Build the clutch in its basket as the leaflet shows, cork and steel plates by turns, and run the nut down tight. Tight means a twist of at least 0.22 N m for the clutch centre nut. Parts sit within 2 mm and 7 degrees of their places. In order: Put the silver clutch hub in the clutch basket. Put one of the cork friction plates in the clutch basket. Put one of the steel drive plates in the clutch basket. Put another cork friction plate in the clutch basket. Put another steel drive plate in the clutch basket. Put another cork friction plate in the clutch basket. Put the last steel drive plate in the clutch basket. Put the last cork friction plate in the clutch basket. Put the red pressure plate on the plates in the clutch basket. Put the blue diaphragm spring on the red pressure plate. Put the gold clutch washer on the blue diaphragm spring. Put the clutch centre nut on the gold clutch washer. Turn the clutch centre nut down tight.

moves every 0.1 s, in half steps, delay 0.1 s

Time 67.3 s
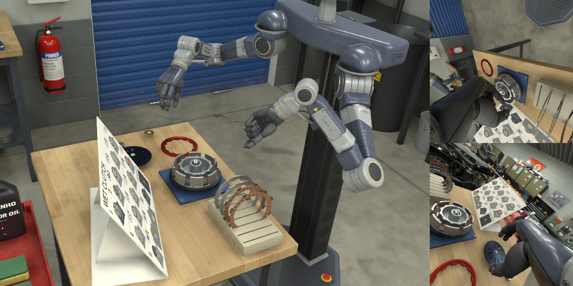C532 R473690616488595472463469413059t515510625i524584625m506584626r490540566l478539559e512682720 L539688551436561453522456413004t515467625i516439625m506457573r490459565l479460559e623696529

L522518449549474500500r500500501
L520520449545474499500
L510526458535480499500
L496532470525486500500t500498500
L491528482t500499500i500501500
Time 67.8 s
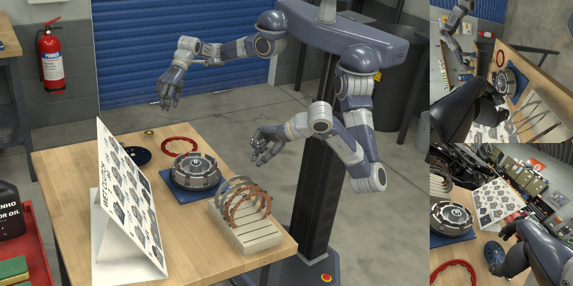C532 R473690615488595472463469413059t515510625i524584625m506584626r490540566l478539559e512682720 L544694538445578470542495410005t515467625i516439625m506456574r490460566l478461560e631706540

L489520490502498500500
hold
hold
hold
hold
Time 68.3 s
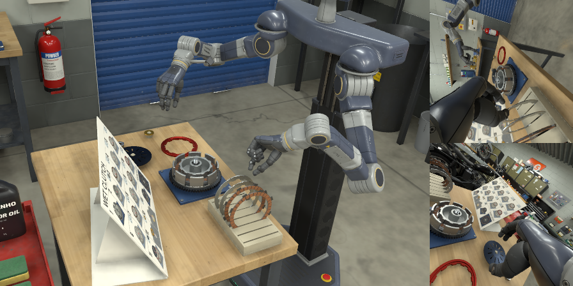C532 R473690615488595472462469413059t515510625i524584625m506584626r490540566l478539559e512682720 L542699536446579473545500411003t515466625i516440625m506456574r490460566l478461560e631708542

L493512498
L486524493
L483526492
L486522493
L491514496
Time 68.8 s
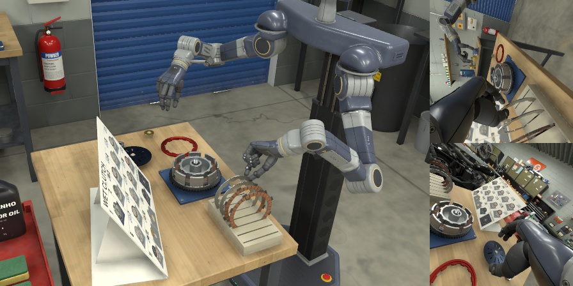C532 R473690615488595472462469413059t515510625i524584625m506584626r490540566l478539559e512682720 L539703534446580472545500411003t515466625i516440625m506456574r490460566l478461560e630709543

hold
hold
Lt500495500i500504500
hold
Lt500495500i501505500
Lt500495500i501505500
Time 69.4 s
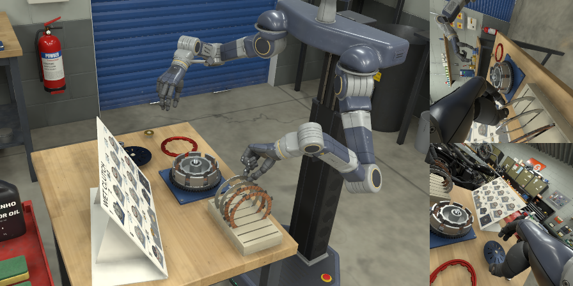C532 R473690616488595472463469413059t515510625i524584625m506584626r490540566l478539559e512682720 L538705534446579472545500411000t515463625i516443625m506456574r490460566l478461560e629710544

Lt500495500i501505500
Lt500498500
Lt501491497i501508497m500500499r500500499l500500499
Lt502483493i503515493m500500497r500500497l501500497
Lt503478490i504520490
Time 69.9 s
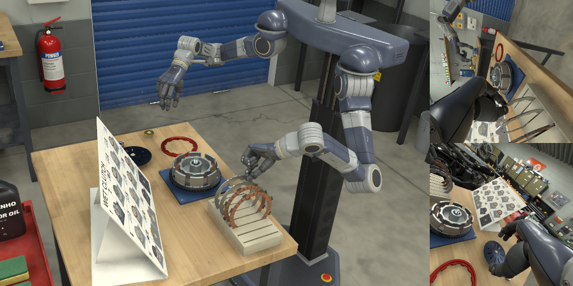C532 R473690616488595472463469413059t515510625i524584625m506584626r490540566l478539559e512682720 L538705534446579472545500411000t515460625i517447626m506456574r490460566l478461560e629710544

Lm500500497r500500497l501499497
Lt502480491i503521490m500500497r500500497l501499497
Lm500500497
Lm500500497r500500497l500500498
L502498501m500500497r500500497l500500498
hold
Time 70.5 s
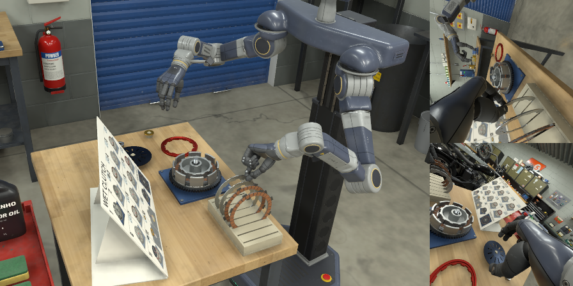C532 R473690615488595472462469413059t515510625i524584625m506584626r490540566l478539559e512682720 L538705534446579472545500411000t515458624i516447625m506456568r490460560l479460554e629710544

Lm500500497r500499497l500499498
L502498501
Lm500500497
L502498501
Lm500499498r499499499l500499499
hold
L502494501
L502486501r500498499
L502472501
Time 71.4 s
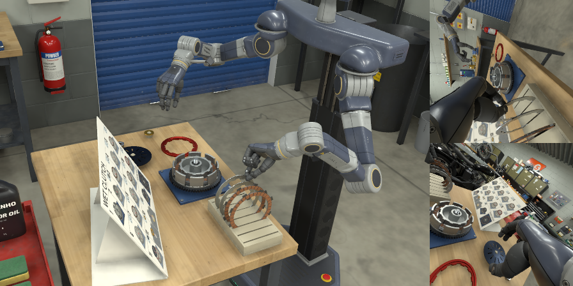C532 R473690615488595472462469413059t515510625i524584625m506584626r490540566l478539559e512682720 L538704534446579472545500411000t515458624i516447625m506455563r490458556l478458551e629709544

L500456502498500500500e496472468
L500448508490504502500
L498454517478512504500
L494462526467518507500
L492470533458520507500
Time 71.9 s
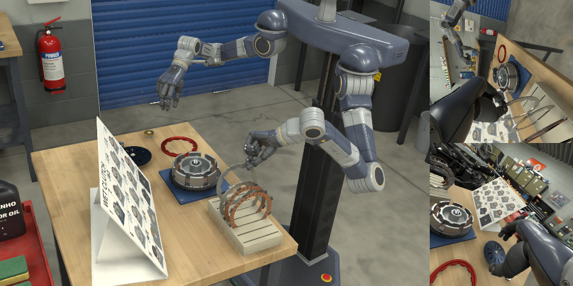C532 R473690615488595472463469413059t515510625i524584625m506584626r490540566l478539559e512682720 L537694535444576468542493409000t515458624i516447625m506455563r490457556l478458551e628703536

L491476537454522508500
L490482540453524508500
L486488541453524508500
L482496544453524508500
L477506547453522508500
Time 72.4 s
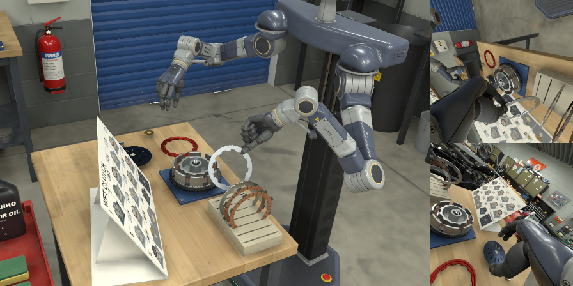C532 R473690616488595472462469413059t515510625i524584625m506584626r490540566l478539559e512682720 L534688543432558454526461412000t515458624i516447625m506455563r490457556l478458551e624698531

L474514550453522508500e477490489
L472518553453524508500e473490492
L471520555453524508500e468492496
L469522555453524508500
L470522553453524508500
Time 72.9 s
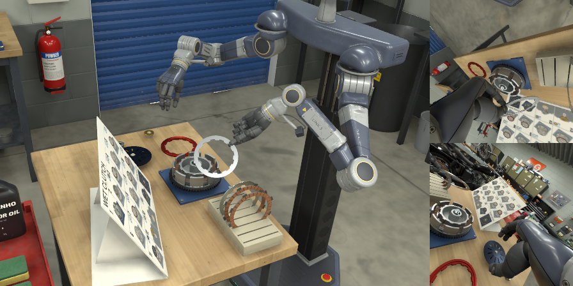C532 R473690616488595472462469413059t515510625i524584625m506584626r490540566l478539559e512682720 L526690556419530450513426434000t515458624i516447625m506455563r490457556l478458551e617696529

L471528549454522508500
L474538544454522508500
L476550537458520507500
L481560530465518507500
L487556522470516506500
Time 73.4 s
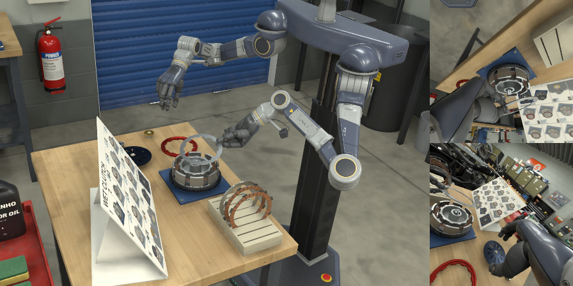C532 R473690616488595472462469413059t515510625i524584625m506584626r490540566l478539559e512682720 L516699571407503463508404473000t515458624i516447625m506455563r490457556l478458551e608694529

L493540512480510503500
L498522507490506501500
L500508502496502501500
hold
hold
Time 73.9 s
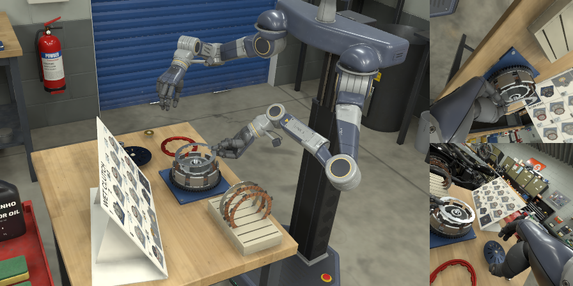C532 R473690616488595472462469413059t515510625i524584625m506584626r490540566l478539559e512682720 L513708575404495471509401488000t515458624i516447625m506455563r490457556l478458551e608695530

hold
hold
L500510500500490500500
L500522502499480502500
L501524504499482502500
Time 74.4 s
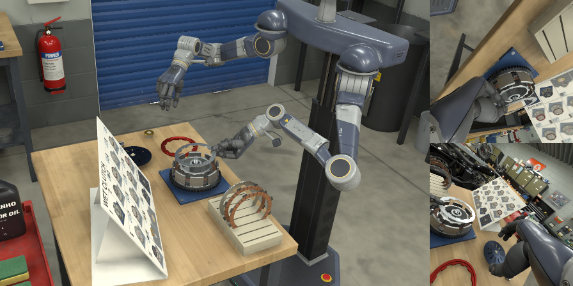C532 R473690616488595472463469413059t515510625i524584625m506584626r490540566l478539559e512682720 L513709575405495468509401488000t515458624i516447625m506455563r490457556l478458551e607696531

L502518501
hold
L504502499
hold
hold
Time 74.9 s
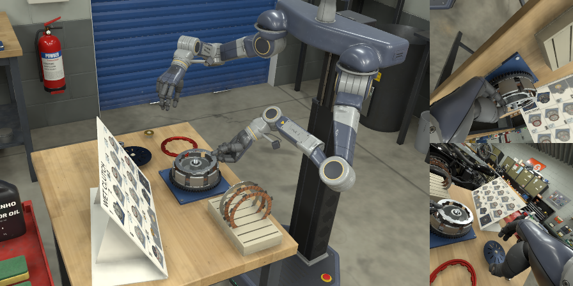C532 R473690616488595472462469413059t515510625i524584625m506584626r490540566l478539559e512682720 L513713575408494461511401490000t515458624i516447625m506455563r490457556l478458551e605700535

hold
hold
hold
hold
hold
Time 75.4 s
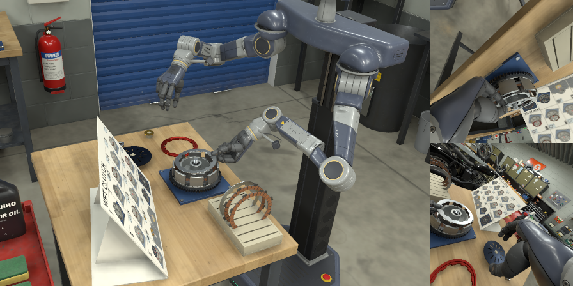C532 R473690616488595472462469413059t515510625i524584625m506584626r490540566l478539559e512682720 L513713575408494461511401490000t515458624i516447625m506455563r490457556l478458551e605700535

L501508498
L501516498
L501518498
L504514499498500500500
L504510499501500496500
